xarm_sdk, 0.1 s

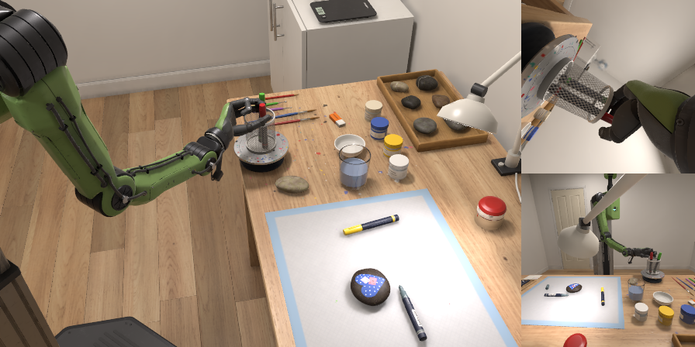R 624 -185 167, 80 -60 8, 59 80 13, 27, tips 15 26 124, 23 68 125, 6 68 125, -10 40 66. Camera -302 -896 980, 59 47 -66, 58 -81 -5
arm.set_servo_cartesian([623.9, -184.6, 166.7, 59.2, 81.1, 22.4])
arm.set_gripper_position(242)
arm.move_thumb(14.9, 25.7, 124.0)
arm.move_index(23.4, 68.3, 125.4)
arm.move_middle(5.9, 67.9, 125.2)
arm.move_ring(-9.8, 40.0, 66.1)

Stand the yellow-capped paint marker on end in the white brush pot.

arm.set_servo_cartesian([619.5, -180.7, 175.6, 59.2, 81.1, 22.4])
arm.set_gripper_position(244)
arm.move_thumb(15.1, 26.2, 124.0)
arm.move_index(23.8, 67.9, 125.4)
arm.move_middle(5.9, 67.6, 125.2)
arm.move_ring(-9.8, 40.0, 66.2)
